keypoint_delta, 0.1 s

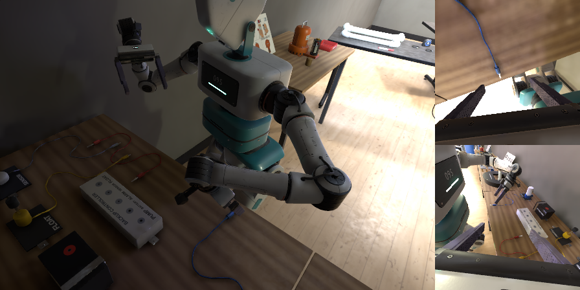R -224 474 885, 37 58 -72, -88 -3 -47, 128. L 73 664 559, 32 84 44, -66 -13 74, 128. Base. Camera 762, 4 63 77, 100 -7 0

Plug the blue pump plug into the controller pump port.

R500500500 L503503497507509492514487496 B500500500
